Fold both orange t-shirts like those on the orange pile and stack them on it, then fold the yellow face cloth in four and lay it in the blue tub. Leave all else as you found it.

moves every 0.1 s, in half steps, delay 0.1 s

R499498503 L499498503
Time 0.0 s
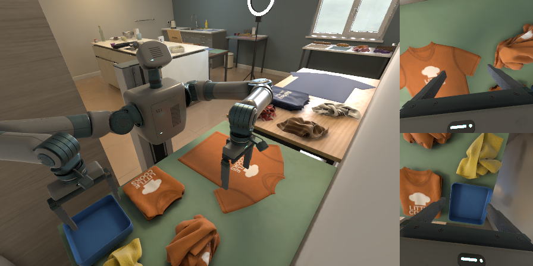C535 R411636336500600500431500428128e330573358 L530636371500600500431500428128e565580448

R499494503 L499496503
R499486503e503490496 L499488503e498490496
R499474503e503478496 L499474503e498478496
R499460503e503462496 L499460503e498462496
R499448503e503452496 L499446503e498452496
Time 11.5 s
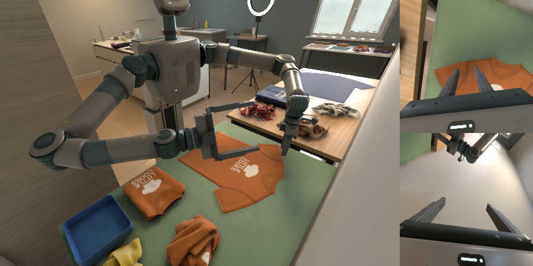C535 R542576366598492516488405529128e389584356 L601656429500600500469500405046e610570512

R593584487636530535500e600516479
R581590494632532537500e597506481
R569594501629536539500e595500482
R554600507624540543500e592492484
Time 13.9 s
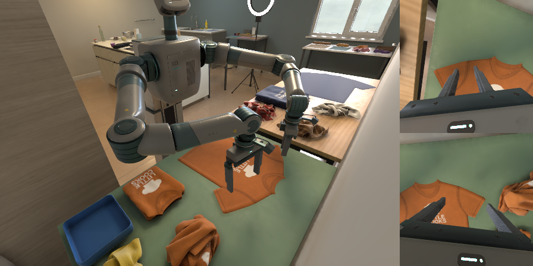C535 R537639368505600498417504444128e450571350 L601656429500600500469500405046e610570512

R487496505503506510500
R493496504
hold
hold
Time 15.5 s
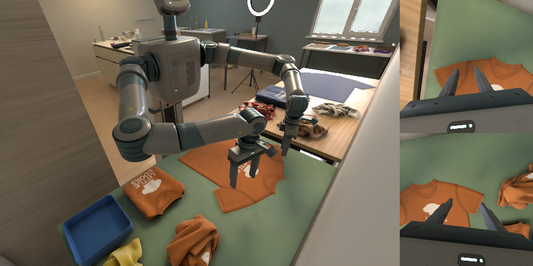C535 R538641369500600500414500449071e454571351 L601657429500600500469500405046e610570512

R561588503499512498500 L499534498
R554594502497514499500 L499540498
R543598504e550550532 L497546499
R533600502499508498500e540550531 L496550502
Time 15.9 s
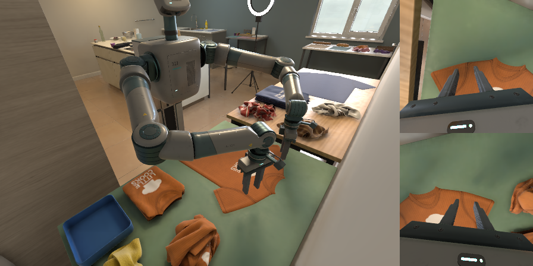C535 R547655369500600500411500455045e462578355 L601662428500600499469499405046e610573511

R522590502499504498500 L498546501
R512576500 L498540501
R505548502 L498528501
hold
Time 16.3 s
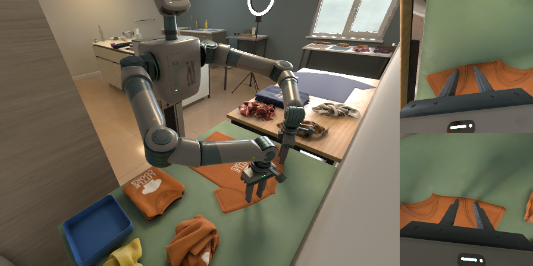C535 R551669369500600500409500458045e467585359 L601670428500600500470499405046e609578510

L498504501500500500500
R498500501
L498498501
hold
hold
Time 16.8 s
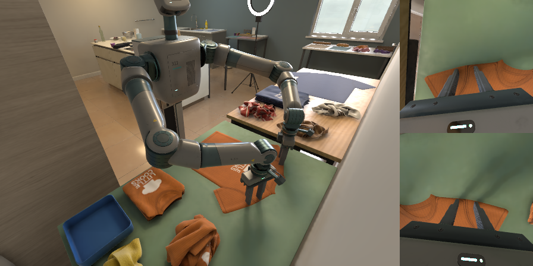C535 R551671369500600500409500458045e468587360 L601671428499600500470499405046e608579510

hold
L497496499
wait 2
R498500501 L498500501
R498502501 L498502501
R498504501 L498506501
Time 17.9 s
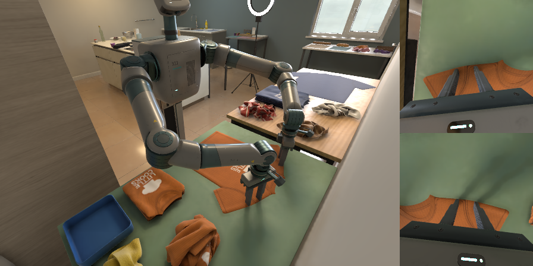C535 R551672369500600500409500458045e468588360 L601673428499600500470499405046e608580510

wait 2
L498504501
R498504501
R498504501500500500495 L498504501500500500494
hold
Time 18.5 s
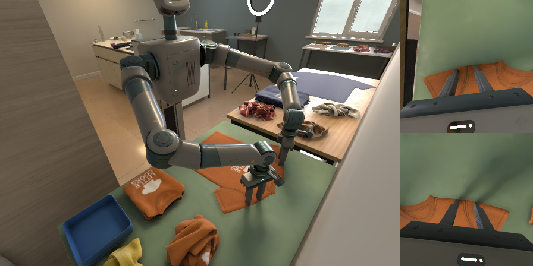C535 R551673369500600500409500457045e468588360 L601673428500600500470500405046e608580509

hold
hold
R498504501500500500494 L498504501500500500495
hold
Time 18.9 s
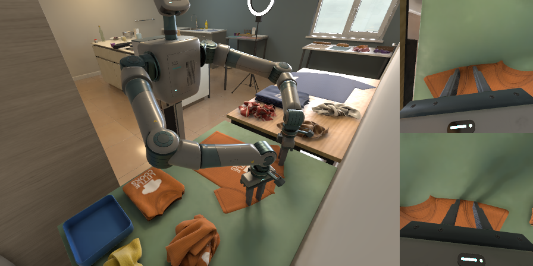C535 R551673369500600500410500457035e468588360 L601673428499600500470500405036e608580509

L499504503500500500497
hold
R498504501500500500495 L499504503500500500496
hold
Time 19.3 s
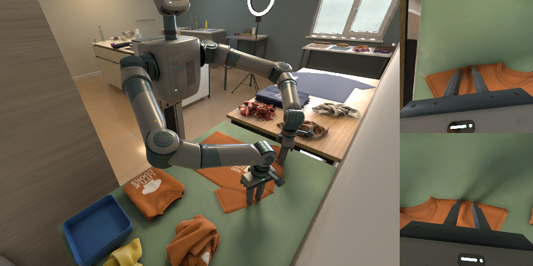C535 R551673369500600500410500457030e468588360 L600673428499600500470500405030e608580509

R496504502500500500497
hold
R496504502500500500496 L499506503500500500494
hold
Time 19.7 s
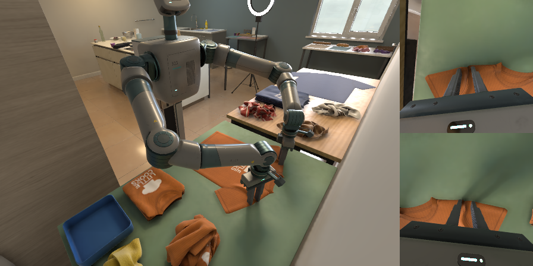C535 R551673369500600500410500457024e468588360 L600673428499600500470500405024e608580509

L499504503
hold
R497504499498500501494 L499504503499500498494
hold
hold
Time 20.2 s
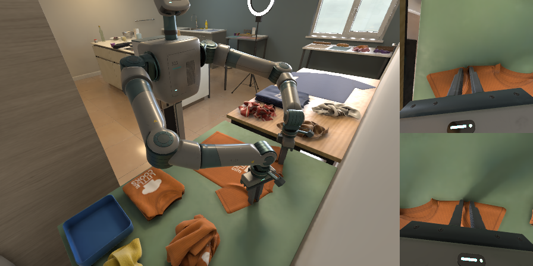C535 R551673369500600500410500457019e468588360 L600673428499600499469499405019e608580509

hold
R496506500500502500494 L499506503500498500494
hold
R496504500
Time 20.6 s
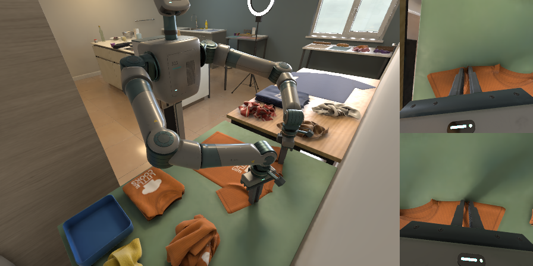C535 R551673369500600500410500457014e468588360 L600673428500600499470499405014e608580509

L500504504
R496504500500500500493 L500504504502500499493
R496504500500500500493 L500504504502500499493
R496506500 L500506504
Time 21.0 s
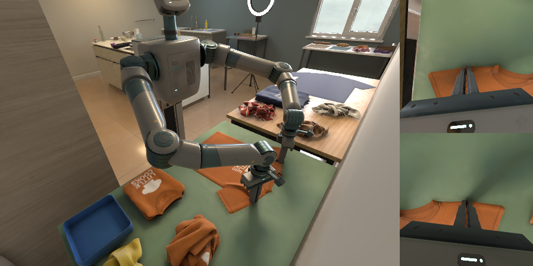C535 R551673369500600500409500458006e468588360 L600673428499600499470499405006e608580510

hold
R496504500 L500504504
hold
hold
L500506504
hold
hold
L500504504
R497506499
hold
L500506504
R495504498
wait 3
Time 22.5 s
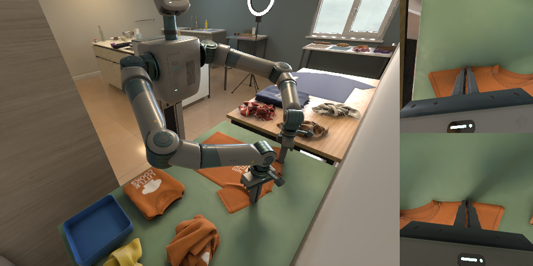C535 R551673369501600500409501458006e468589360 L600673428500600499470499405006e608580509

L500504504
R496506500
hold
L500506504
R496504500
hold
L500504504
hold
hold
R495506498 L500506504
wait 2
R497504499 L500504504
hold
L500506504
R496506500
hold
R495504498 L500504504
hold
L500506504
hold
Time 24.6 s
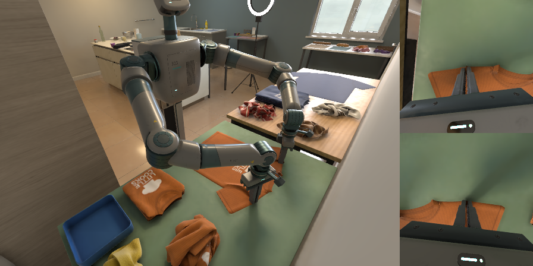C535 R551673369501600500409501458006e468589360 L600673428500600499470499405006e608580509

hold
L500504504
R497506499
hold
L500506504
R496504500
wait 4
L500504504
hold
R495506498
hold
hold
R497490504498498501500 L496490502500502500500
R499474510 L492474498502504499500
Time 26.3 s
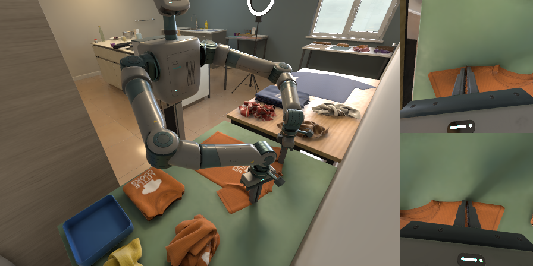C535 R551673370501600500409501458006e468589360 L600673428500600499470499405006e608580509

R499448514498496501500 L488448495502506499500
R501426513498494501500 L486426492501508497500
R499412510497494499495 L487414493500508496500
R498408505496494497500 L492408493497510495495
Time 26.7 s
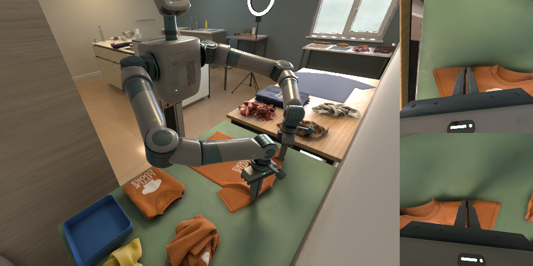C535 R552665371500600499410500456004e468586359 L599665427500600500467500406005e608577509

R498408501496496497500 L496408493497508495500e508452498
R501408497495496496500e498448485 L499408494495508496500e506448499
R500406496495496496500 L501408493495508496500
R500406496495496496500 L502406492495508496500
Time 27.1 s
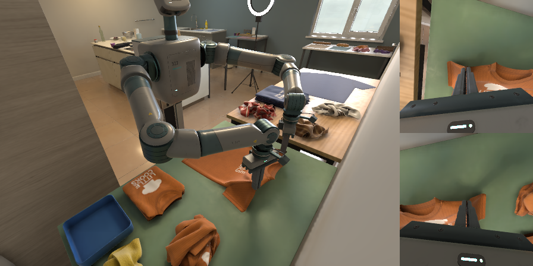C535 R552651371502600497412501453003e467579357 L598651425503600497463499407004e610570510

R500406496495494496500 L504406491497508495500
R501406493495496496500 L503406489497508495500
R500408491495496496500 L505406488496510493500
R501408490495496496500 L507406487496510493500e502448495
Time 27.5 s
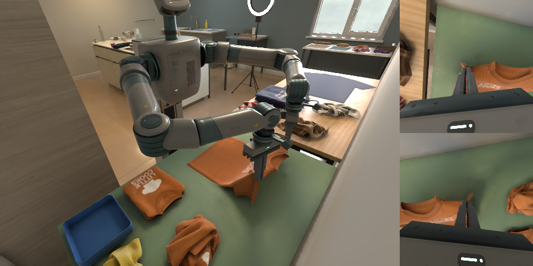C535 R552636370505600494413502451003e466571355 L599636424505600495458498409004e611562510

R502408492493494495500 L508406489494508494500
R502408492493494495500e503448496 L508408489494508494500
R503408494493494495500 L510408490494508494500
R505408493494496494500 L510410490496508493500
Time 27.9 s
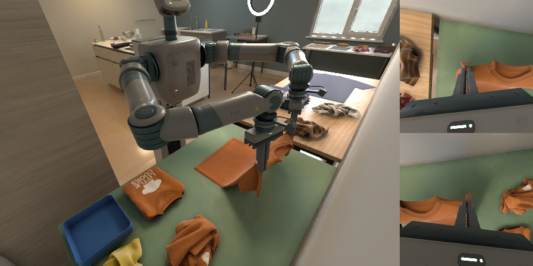C535 R553622369508599491414503449003e465563353 L601622421509599492454497411004e611553511

R507410492494496494500 L511410487496506493500
R508412489492496493500 L510412485495504491500
R509412488492496493500 L512412484492504490500
R511412487492496493500 L514412483492504490500
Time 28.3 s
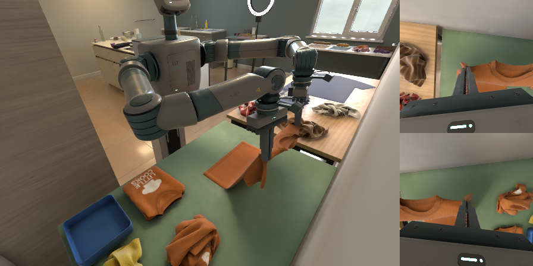C535 R554608367512599488415504447003e465555353 L603608419512599489451496413004e611546510

R515412485491496491500 L517412481492504490500e492454493
R515414482491496491500e508450507 L519412480492504490500
R519414480489496492500 L521414477492504490500
R521412477491496491500 L521414477491504489500
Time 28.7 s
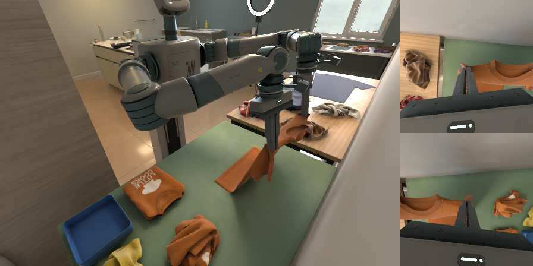C535 R557594364516597484417505445003e465548353 L605594416517597484449495414004e610539510

R523412476491496491500 L525414475491504489500
R525414475491498491500 L525414475491504489500
R526414472491498491500 L526414472492504490500e486458483
R527416471489498492500 L527414471492502490500
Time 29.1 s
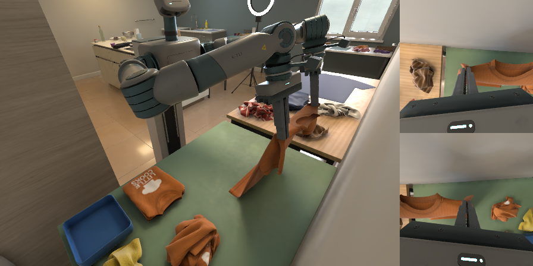C535 R561581360521596479418506443003e467540355 L610581412522595480447494416004e608533509

R529416470489496492500 L529416470491502489500
R529418470488496491500 L531418469491504489500
R531416469490496490500 L533416468491504489500
R531418469491496491500 L533418468492504490500
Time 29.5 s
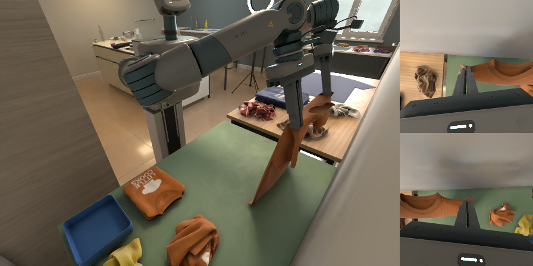C535 R566568355525593475419506441003e469533357 L614568407526593475445493417004e606526506

R528426473492496493500 L528426473492502490500
R522442479493498495500 L522442479493502492500
R515462485 L516462487
hold
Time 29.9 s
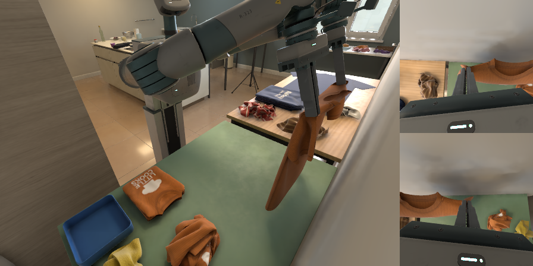C535 R570557351529591471421506440003e472528360 L619557402530591472444493418004e603521503

hold
R498496501499500498500
hold
hold
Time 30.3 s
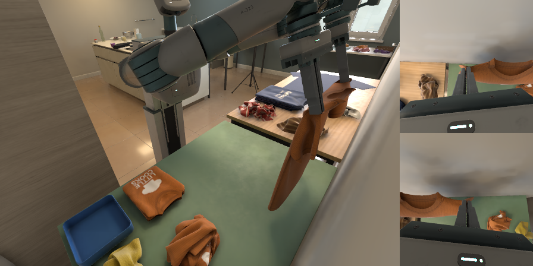C535 R571555350530591471421506440003e473527361 L620555401530591471443493418004e602520502

hold
hold
hold
L497500504
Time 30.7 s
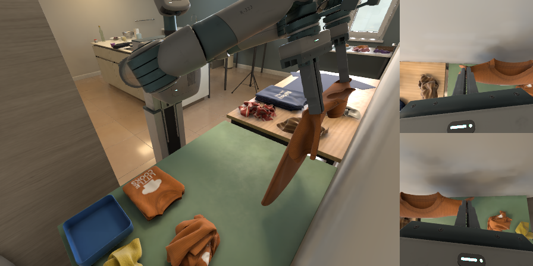C535 R571555350530591470421507440003e472527361 L620555401530591471443493418004e602520502

hold
hold
hold
hold
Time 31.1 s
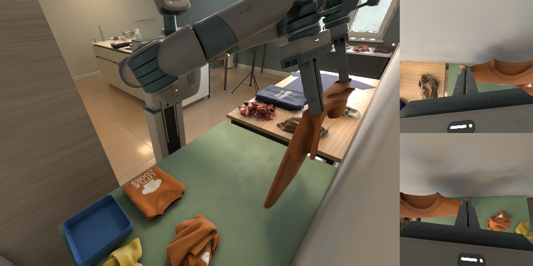C535 R571555350530591471421507440003e472527361 L620556402530591471443493418004e603520502

hold
hold
hold
hold
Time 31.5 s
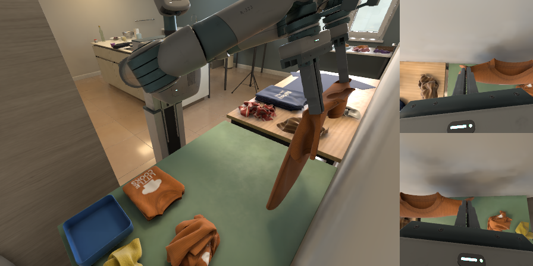C535 R571555350530591471421507440003e472527361 L620556402530591471443493418004e603521502

hold
hold
hold
hold
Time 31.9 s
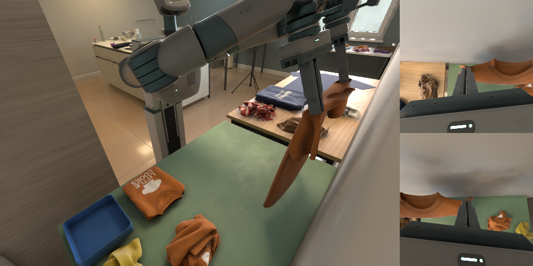C535 R571555350530591470421507440003e472527361 L620556402530591471443493418004e603521502

hold
hold
hold
hold
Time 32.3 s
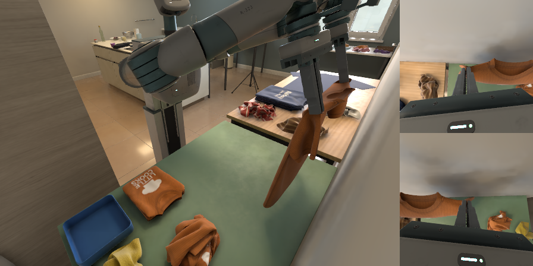C535 R571555350530591470421507440003e472527361 L620556402530591471443493418004e603521502

hold
hold
hold
hold
R509508491 L509506491
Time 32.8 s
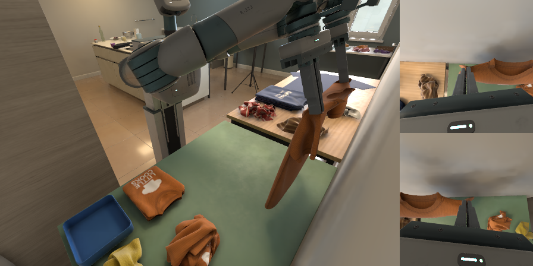C535 R571555350530591470421507440003e472527361 L620556402530591471443493418004e603521502

R516520480 L519518480
R520538475 L523536476e496518472
R518552479502498499500 L521550479
R501560497e493532488 L502558499502500499500
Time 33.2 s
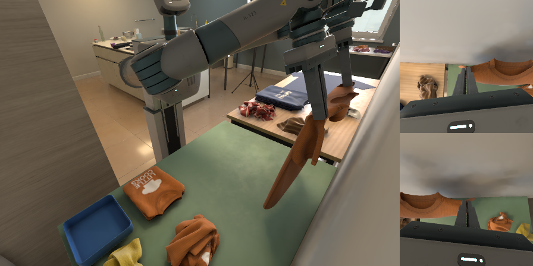C535 R574559347530591471420507440003e474528361 L623559399530591471443493418004e602522500

R480562518503498501500 L480562518
R462556535 L463556536504502503500
R452548545505500504500 L454548546
R447540550 L449540549506500506500
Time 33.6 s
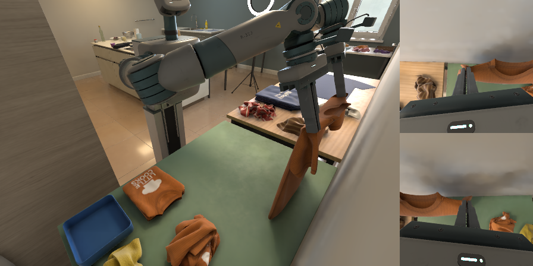C535 R571569349530591472421507439003e471533358 L620569401530591472443493418004e604526502

R444536552506500506500 L445534553506500506500
R441532555506500506500 L441532555506500506500e513510532
R438528557507500508500 L439530559506500506500
R440530556 L441532558506500506500
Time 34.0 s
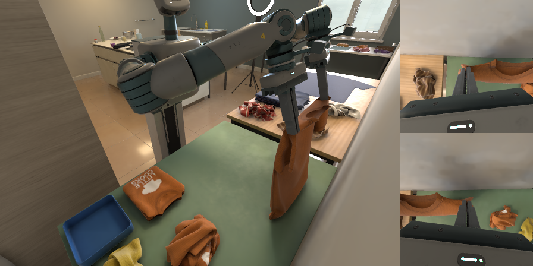C535 R563575357528592474421507439003e466537355 L612575409528592474443494418004e607529508

R440532553506500506500 L444534556506500506500
R446540551506500506500 L447540552506500506500
R448544547506500506500e478520489 L449544549506500506500
R452550545506500506500 L452550545506500506500
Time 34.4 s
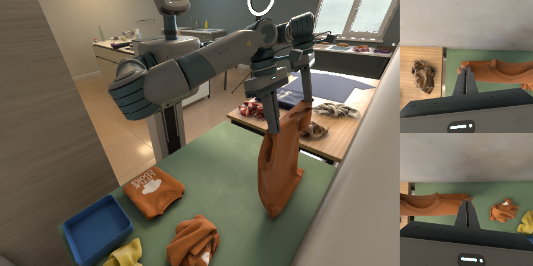C535 R554581366525594476420506440003e461540353 L603581417525594476444494418004e609531513

R453554544506500506500 L453554544506500506500
R455558543506500506500 L455558543506500506500
R457560542506500506500 L457560542506500506500
R462554535506500506500 L465554535505500504500e506522511
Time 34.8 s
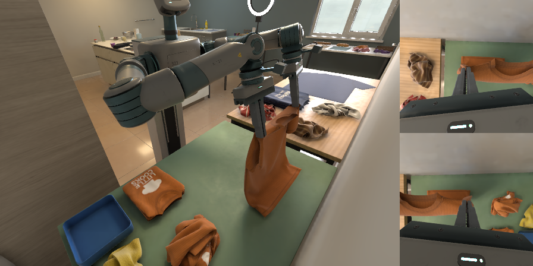C535 R547590372522595479420505440003e458544351 L596590424522595479444495417004e611535517

R469544526 L473544529505500504500
R480528518 L481528520
hold
hold
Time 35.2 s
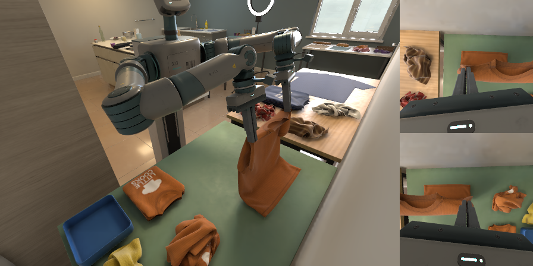C535 R543597376520596481420505440003e456549350 L592597428520596481444495417004e612538519

hold
L498498501
hold
hold
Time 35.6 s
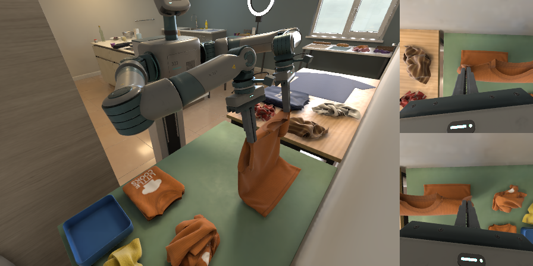C535 R542597377520596481420505440003e456549350 L592597428520596481444495417004e612538519

hold
hold
hold
hold
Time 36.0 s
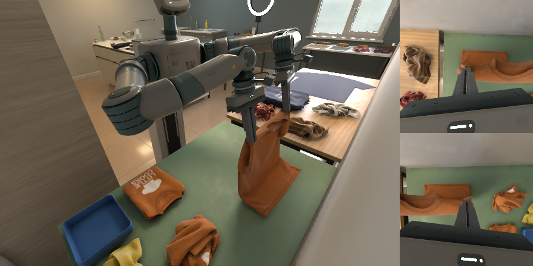C535 R542597377520596481420505440003e456549350 L592597428520596481444495417004e612538519

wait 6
R490508508501500502500 L491508509
R484520516 L482518517501500502500
R472536527502500504500 L472534527504500503500
R464546534502498504500 L464546534
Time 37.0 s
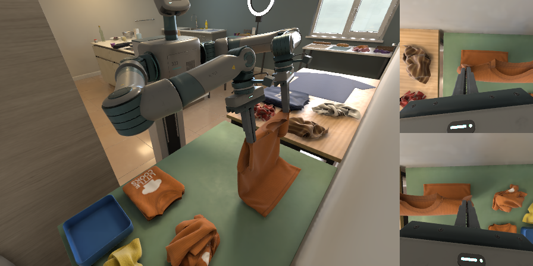C535 R542598377520596481420505440003e455550350 L591598429520596481444495417004e612539519

R458552539505498504500 L458554539505502504500
R456556540505500504500 L456558540505500504500
R454556541506500506500 L455556543506500506500
R454558541506500506500e490530499 L455558543506500506500
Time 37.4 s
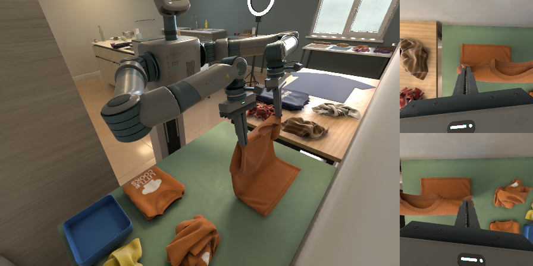C535 R536606383518597483420505440003e453554349 L585606434518597483444496417004e613543521

R455558543506500506500 L455558543506500506500
R455558543506500506500 L455558543506500506500
R455558543506500506500 L455558543506500506500
R454558541506500506500 L455556543506500506500
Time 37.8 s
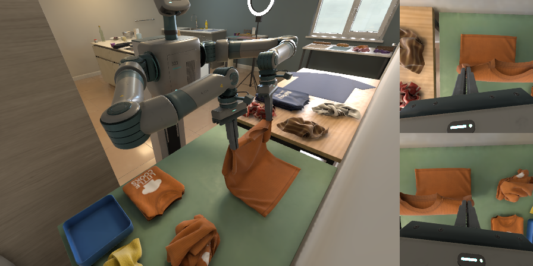C535 R529615389515598486420504440003e451559349 L578616441515598486444497417004e614548522

R454556541506500506500 L455558543506500506500
R454556541506500506500 L457558542506502506500e502530504
R454556541506500506500e495528503 L457558542506500506500e501532502
R455558543506498506500e493540504 L457556542506500506500
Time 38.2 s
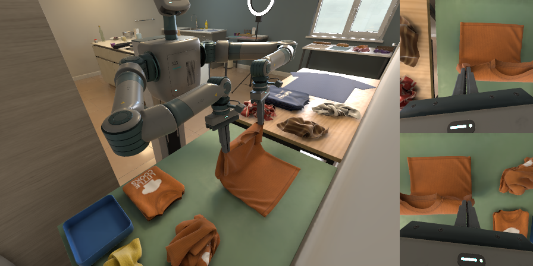C535 R522625396512599489420503441003e450565349 L571625447512599489444497417004e614554523

R454556541506500506500e494540506 L455556543506500506500
R455558543506500506500e494544506 L455556543506500506500
R454558541506500506500 L455558543506500506500
R455556543506500506500 L455556543506500506500
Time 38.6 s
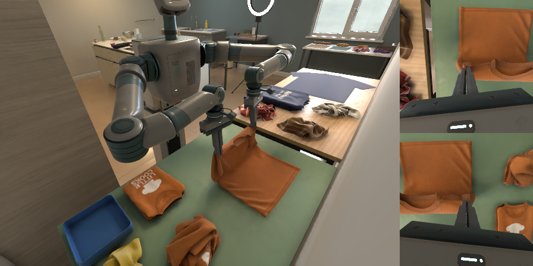C535 R515634402509599491420502441003e449571349 L565634454509599491444498417004e614559523

R453556544506500506500 L453556544506502506500
R453556544506500506500 L453556544506502506500
R453556544506498506500 L454556546507500505500
R452556542506498506500 L456554545
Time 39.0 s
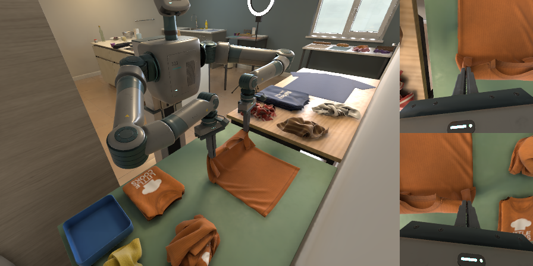C535 R508644409506600494419502441003e447578350 L558644460506600494444498417004e613567524

R452554542506500506500 L456554545505500504500
R452554542506500506500 L453554544506500506500
R453554544506500506500 L453554544506500506500
R453554544506500506500 L453554544506500506500
